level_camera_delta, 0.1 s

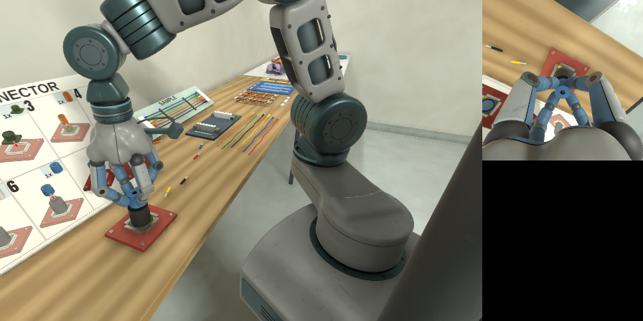R -206 317 402, 0 100 0, -67 0 -75, 23, tips 0 -21 157, 22 0 157, 0 20 157, -20 0 157. Base. Camera 405, 1 51 86, 100 -1 0

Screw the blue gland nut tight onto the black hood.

R500502501500555500486t500510496i485500493m501484492r514500494 B500500500
